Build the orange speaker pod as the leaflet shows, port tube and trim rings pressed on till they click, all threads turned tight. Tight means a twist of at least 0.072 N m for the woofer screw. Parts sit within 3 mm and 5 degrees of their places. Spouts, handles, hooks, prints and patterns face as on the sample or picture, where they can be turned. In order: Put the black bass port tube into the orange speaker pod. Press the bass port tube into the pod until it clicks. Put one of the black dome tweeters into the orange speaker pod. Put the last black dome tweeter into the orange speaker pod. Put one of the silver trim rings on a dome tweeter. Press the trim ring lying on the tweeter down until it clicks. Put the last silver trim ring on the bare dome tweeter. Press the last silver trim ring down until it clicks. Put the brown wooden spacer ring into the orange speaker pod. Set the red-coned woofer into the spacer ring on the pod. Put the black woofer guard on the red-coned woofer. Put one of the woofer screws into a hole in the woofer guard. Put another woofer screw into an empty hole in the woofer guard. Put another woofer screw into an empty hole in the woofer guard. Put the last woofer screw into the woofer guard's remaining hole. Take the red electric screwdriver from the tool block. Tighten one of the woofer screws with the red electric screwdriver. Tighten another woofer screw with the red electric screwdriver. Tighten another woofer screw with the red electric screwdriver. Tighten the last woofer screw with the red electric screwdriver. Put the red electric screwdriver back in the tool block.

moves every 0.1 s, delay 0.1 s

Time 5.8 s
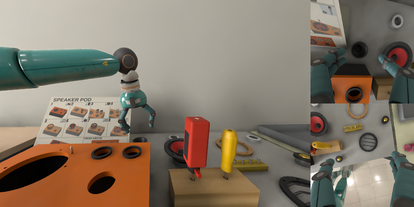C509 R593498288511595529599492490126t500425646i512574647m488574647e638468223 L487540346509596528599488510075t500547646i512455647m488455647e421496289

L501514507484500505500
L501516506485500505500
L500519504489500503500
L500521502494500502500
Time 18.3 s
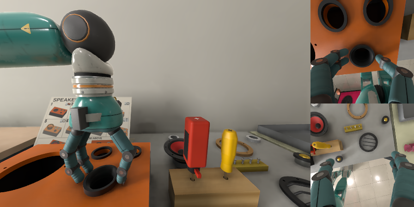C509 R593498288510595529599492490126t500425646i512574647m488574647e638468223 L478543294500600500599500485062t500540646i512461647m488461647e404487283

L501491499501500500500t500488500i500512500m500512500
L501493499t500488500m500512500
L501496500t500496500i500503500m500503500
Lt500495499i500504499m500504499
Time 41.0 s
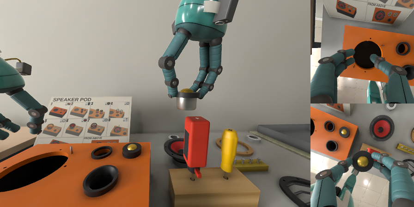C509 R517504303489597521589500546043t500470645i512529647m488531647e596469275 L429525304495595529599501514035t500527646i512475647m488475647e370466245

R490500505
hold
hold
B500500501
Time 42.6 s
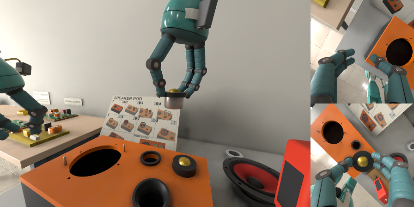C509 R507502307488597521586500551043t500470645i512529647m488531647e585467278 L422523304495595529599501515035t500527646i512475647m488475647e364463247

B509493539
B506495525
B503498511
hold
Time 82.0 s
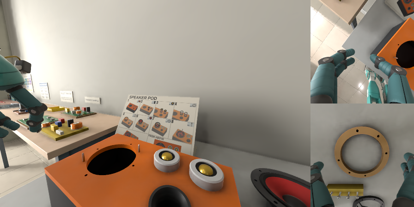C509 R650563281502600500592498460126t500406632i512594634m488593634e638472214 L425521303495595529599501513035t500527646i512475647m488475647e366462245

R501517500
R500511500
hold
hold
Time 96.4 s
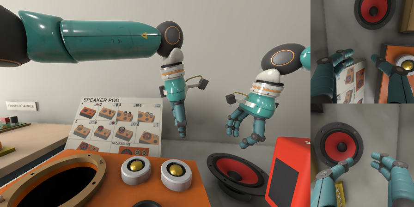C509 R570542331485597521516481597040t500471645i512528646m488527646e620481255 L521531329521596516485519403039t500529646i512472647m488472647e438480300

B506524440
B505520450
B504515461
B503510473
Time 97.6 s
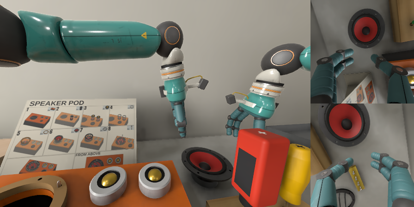C509 R564541330484597521514482597040t500471645i512528646m488527646e615480256 L516530327521596516487519403039t500529646i512472647m488472647e432480296

R500491500 L499506505
R500486500 L498513511
R497491501500499500500 L497520517500499500500
R494501502 L497524520
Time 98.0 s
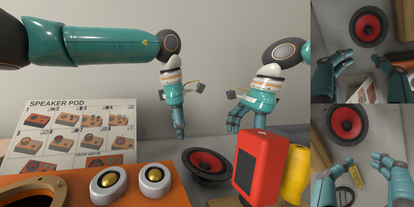C509 R564537330484597521514481597040t500471645i512528646m488527646e616479256 L515533330521596516487519403039t500529646i512472647m488472647e433481296

R494510502500499501500 L498520517500499500500
R495512502501499501500 L499513512
R498508501501499500500 L499506506
hold
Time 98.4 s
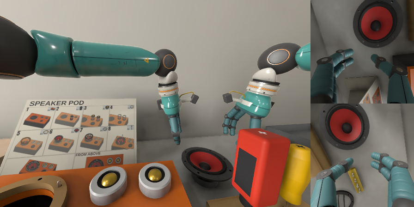C509 R562541331483596521512481597040t500471645i512528646m488527646e615480257 L514541336521596516488519403039t500529646i512472647m488472647e435485295

L500500500
hold
hold
hold
R498511500 L500509500
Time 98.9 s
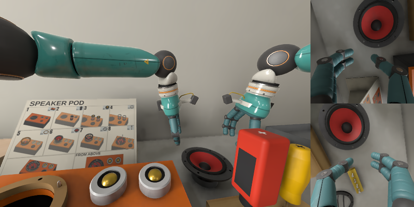C509 R562541331483596521512481597040t500471645i512528646m488527646e614481257 L514541337521596516488519403039t500529646i512472647m488472647e435485295

R497521500 L500520501500499499500
R497529500 L500528502
R497529501500499500500 L501528502
R497526500 L502524500
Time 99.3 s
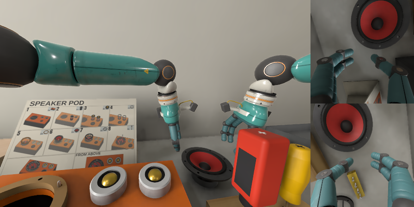C509 R561549331483596521512481597040t500471645i512528646m488528646e614485257 L514548337521596516489519402039t500529646i512472647m488472647e435489295

R497519500 L502518500
R498510500 L501510500
R500504500
hold
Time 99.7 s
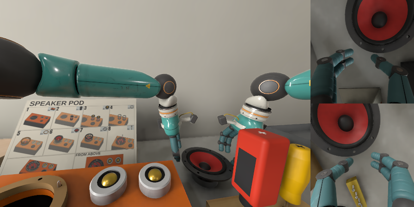C509 R560557331483596520511481598040t500471645i512528646m488528646e612489258 L515557337521596516489519402039t500529646i512472647m488472647e436493294

hold
R496499500 L503500499
R492499501 L507499499
R490498501 L510499499
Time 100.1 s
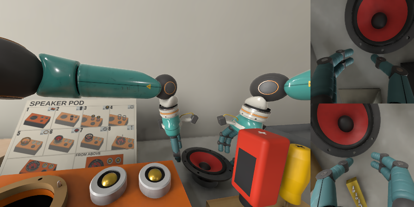C509 R559557331483596521511481598040t500471645i512528646m488528646e612489258 L516557337522596517489519402039t500529646i512472647m488472647e437493294

R490498501 L510499498
R487498501 L512498497
R484498502500501502500 L514498497t500501500
R484497502
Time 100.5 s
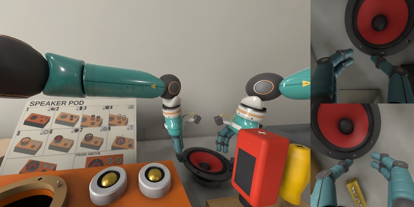C509 R558557331485597520510481598040t500471645i512528646m488528646e611489260 L517557337519597517489519403039t500529646i512472647m488472647e439493294

hold
Lt500501500
hold
R484496501t500501500 L514496495
R484492502 L514493495
R484488502t500502500 L515488494
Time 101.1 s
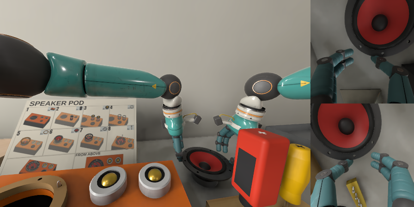C509 R558557331486597520510482598040t500470645i512528646m488528646e610489260 L517557338519597517488519403039t500529645i512472647m488472647e440493294

R483483502 L515483494499499497500
R483478502501500504500 L516477494
R483471502501499504500 L516471493500497496500
R483465502501499504500t500504499 L515465492500496496500
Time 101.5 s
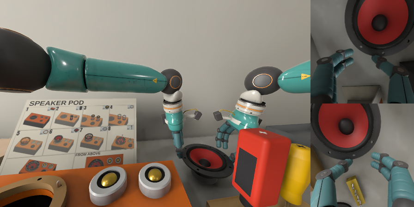C509 R558553331486597520509481598041t500469646i512528646m488528646e611487260 L517552337518597517487519403041t500530646i512472647m488472647e440490294

R482460503501498504500 L514460492499495496500
R482458502500498504500 L514457492499495496500
R483457502500498504500 L515457492499496496500t500498500
R482457502501498504500t500504500 L514457492499495496500
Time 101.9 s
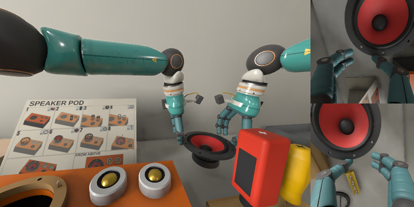C509 R557539332485597519505481598040t500470646i512528646m488528646e611480261 L517538337517597518492520402041t500531646i512472647m488472647e439483295

R480458501500498504500 L512457491499494496500
R476459500500496504500 L508458489499494496500t500498500
R466464495500494504500 L498463483500492496500t500498500
R457472490500492504500t500503499 L488471476500489496500e478491499
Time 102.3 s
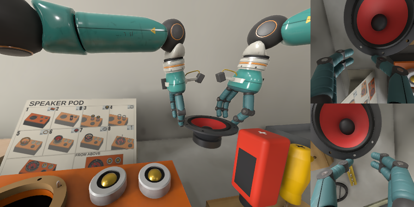C509 R556523333484597518499481598039t500471646i512528646m488528646e610473262 L515523335516597519497519402041t500530646i512472647m488472647e437474296

R449482486500491504500 L480481471499488495500
R444490483500491504500 L475489469499487495500t500498499
R442495481500490504500 L473493469500487496500
R442495481500490504500 L473493469500487496500
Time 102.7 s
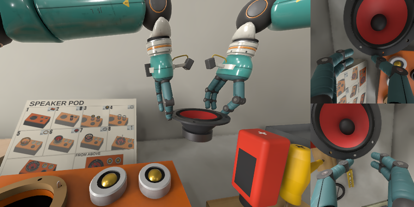C509 R543517328482597516485481597039t500472645i512528646m488528646e605471266 L502517324514597521511519403040t500529646i512472647m488472647e423472295

R443495480499490504500 L473494470500487496500
R443496479499490504500e475498516 L472495471500486496500
R443496478499490504500t500502499e474497516 L472494472500486497500
R444496478499491504500 L473494473500486497500
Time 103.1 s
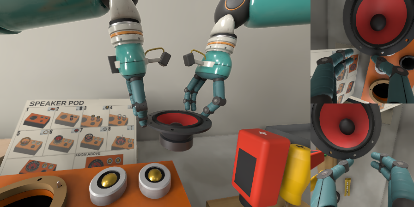C509 R525516322479597513469481593039t500472645i512528646m488528646e597471271 L486516311510597523527520406040t500530645i512472647m488472647e406471290

R449497479498492504500 L477495477501488496500
R455496481499493503500t500501500 L481495481501489496500
R464496484499495503500 L489495487501491497500
R472496487498497503500 L496495493501493497500
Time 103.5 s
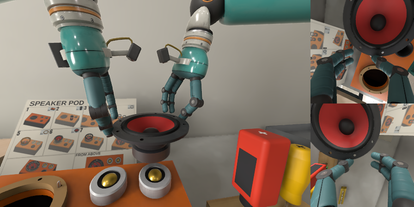C509 R508516316477597510456481588039t500471645i512528646m488528646e588471277 L472516300507597524539519410040t500530645i512472647m488472647e394470284

R480496490 L503495499t500497500
hold
hold
L509494505
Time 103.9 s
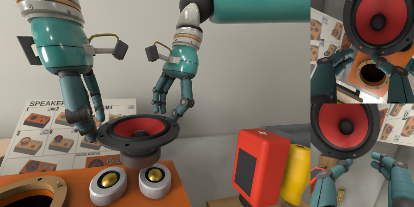C509 R504516314477597508453481586040t500471645i512528646m488528646e585471278 L468516297506597524542519412040t500530646i512472647m488472647e391470282

Lt500497499
hold
hold
Lt500497499
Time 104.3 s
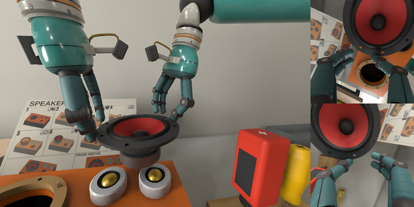C509 R504516314477597508453481586040t500471645i512528646m488528646e585471278 L468516297506597524542519412040t500529646i512472647m488472647e391469282

hold
Lt500497499
hold
hold
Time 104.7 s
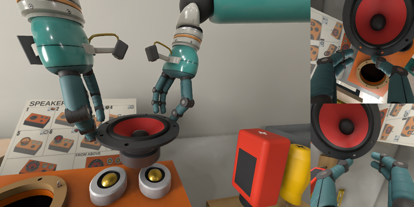C509 R504516314477597508453481586040t500471646i512528646m488528646e585471278 L468516297506597524542519412039t500529645i512472647m488472647e391469282

hold
hold
Rt500503499 B497504506
B491511517
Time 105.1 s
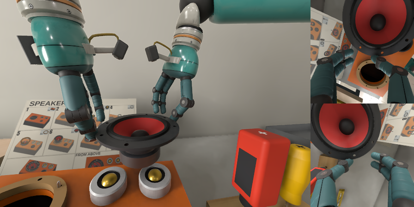C509 R504516314477597508453481586040t500471646i512528646m488528646e585471278 L468516297506597524543519412039t500528645i512472647m488472647e391469282

B484519529
R484495490499501503500t500503500 Lt500498500 B479525538
Rt500502500 B476529543
B475530546
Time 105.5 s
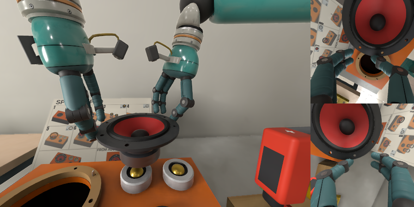C509 R503515308477597508450481585039t500471645i512528646m488528646e585470275 L467515290505597524545519413039t500529645i512472647m488472647e390468272

Lt500498499 B476528543
Lt500498499 B479524537
B485518528
B492510516
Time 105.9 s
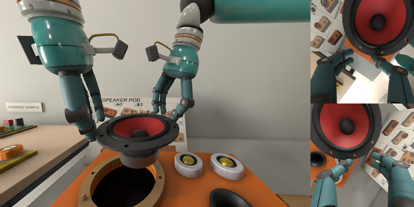C509 R504518312477597508452481586039t500471646i512528646m488528646e586473277 L468518294506597524544519412040t500529645i512472647m488472647e391471279

hold
hold
hold
hold
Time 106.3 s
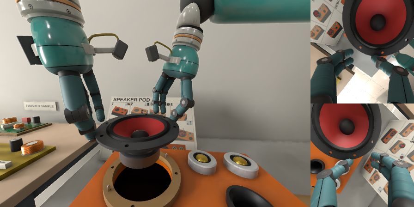C509 R508514312477597508453481586039t500471646i512528646m488528646e589469276 L472514295506597524543519412040t500529645i512472647m488472647e394468280

hold
hold
hold
hold
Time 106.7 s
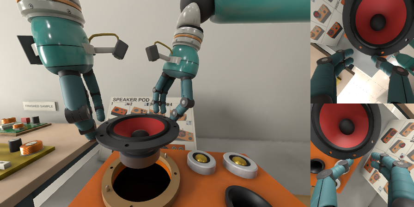C509 R507514312477597509453481586039t500471646i512528646m488528646e589469276 L471514294506597524543519412040t500529645i512472647m488472647e394468279

hold
hold
R489503492498502503500 L510501504501497496500t500497500
R491510491497502502500 L512508503500497496500
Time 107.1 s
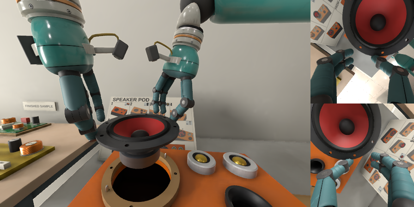C509 R507514312477597508453481586039t500471646i512528646m488528646e588469276 L471514294506597524543519412040t500529645i512472647m488472647e394468279

R491515491496502502500 L512513503499497496500
R490516492 L511515504
R488517493 L509516504
R488518493 L509516504
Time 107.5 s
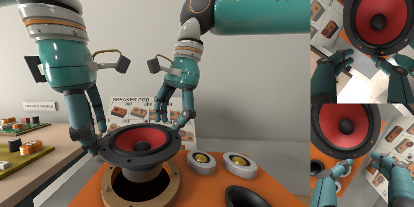C509 R508521311478597506453483587039t500471646i512528646m488528646e589473276 L472521294506598521543517411040t500529646i512472647m488472647e394472280

R488518493 L509516505
R488518493 L509516505t500498499
R488514493 L509512504
R488509493t500501499 L509507504
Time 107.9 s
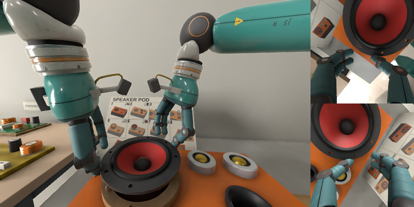C509 R508530311478597506453484587039t500471646i512528646m488528646e589478276 L472530294506598521543517411039t500529646i512472647m488472647e394477280

R488503493 L509501505
R488499493 L509497505
Rt500502500
hold
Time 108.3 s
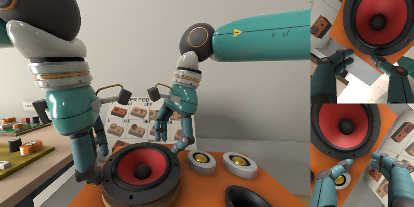C509 R508534311478597507453483587040t500470645i512528646m488528646e589479276 L472534294506597521543517411040t500529645i512472647m488472647e394479279

hold
R488497493 L509496505
R488498493 L509496504502497496500
R487499493t500503500 L509497504
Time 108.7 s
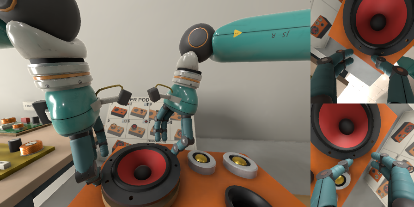C509 R508534311478597507453483587040t500470646i512528646m488528646e589480276 L472534294506597521543517411039t500529645i512472647m488472647e394479279

R488499493498501503500 L508497504
R489498494 L507496504
R491496495 L505495504
R493496495t500502499 L505494503t500499500
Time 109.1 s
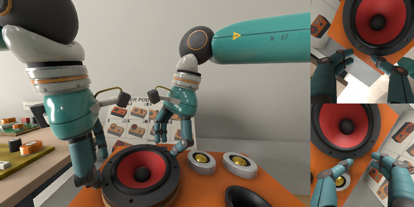C509 R508535311477597506453484587039t500471646i512528646m488528646e589480276 L472535293507597522544517412040t500529645i512472647m488472647e394480279

R494496496 L504495502
R495497497499501502500 L504495502
R496497498 L502496502t500498499
R499497499 L500496500
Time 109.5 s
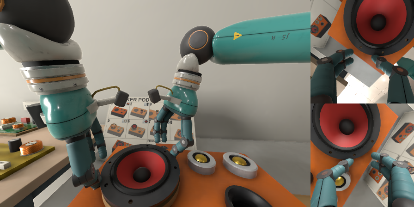C509 R508535311476597506453484587039t500471646i512528646m488528646e590480275 L471535293508597522545517412041t500530646i512472647m488472647e393480278

R501496500 L498496499t500497499
hold
R501500500t500499500 Lt500500501
L499500500t500501501
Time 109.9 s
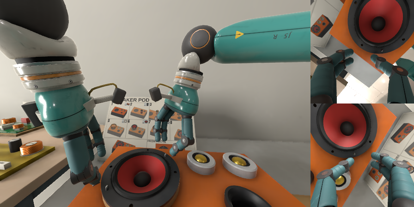C509 R508534311475597505454483587038t500473645i512528646m488528646e590480275 L471534293509597523546517413038t500528645i512472647m488472647e391479278

hold
Lt500501500
hold
R501498500
hold
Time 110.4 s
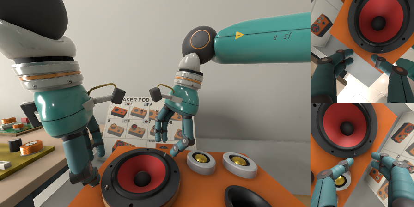C509 R509534311475597505454484587039t500472645i512528646m488528646e590480275 L471534293509597523546517413039t500529646i512472647m488472647e391479277

hold
hold
R499490500500503500500 L499490500500499500500
R500480500500508501500 L497481501500498500500
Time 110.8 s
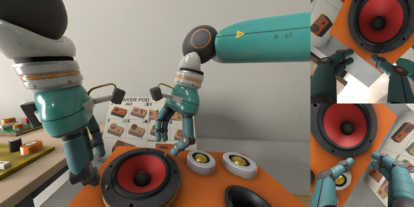C509 R509534311475597505454484588039t500472645i512528646m488528646e591480275 L471533293509597523546516413040t500529646i512472647m488472647e391479277

R503472500501512501500 L490478503500493499500
R506469500500515501500t500495500i500504500m500505500 L482481504500487498500
R511473500500518502500t500487500i500513500m500513500 L476488505500484497500
R516480501500519502500t500484500i500516500m500516500 L474495506500483497500
